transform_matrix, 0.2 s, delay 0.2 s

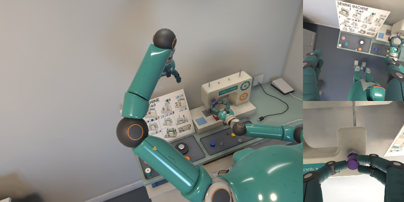R 611 -127 199, 100 2 1, -2 100 0, 17, tips 0 -20 130, 12 14 131, -12 16 130. L 423 230 601, 27 6 -96, 14 -99 -2, 126, tips 0 75 145, 12 -74 147, -12 -74 147. Base. Camera -246 401 1136, 75 -13 -65, -30 -94 -17
right matrix: 0.008 -0.017 1.000 0.611 0.001 1.000 0.017 -0.127 -1.000 0.001 0.008 0.199; gripper: 0.017; thumb: 0.000 -0.020 0.130; index: 0.012 0.014 0.131; middle: -0.012 0.016 0.130
left matrix: 0.951 0.142 0.273 0.423 0.130 -0.990 0.063 0.230 0.279 -0.025 -0.960 0.601; gripper: 0.126; thumb: 0.000 0.075 0.145; index: 0.012 -0.074 0.147; middle: -0.012 -0.074 0.147
base: 0.000 0.000 0.000

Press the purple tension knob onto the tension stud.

right matrix: 0.008 -0.017 1.000 0.620 0.002 1.000 0.017 -0.127 -1.000 0.001 0.008 0.199; gripper: 0.003; thumb: 0.000 -0.013 0.127; index: 0.012 0.008 0.128; middle: -0.012 0.007 0.126
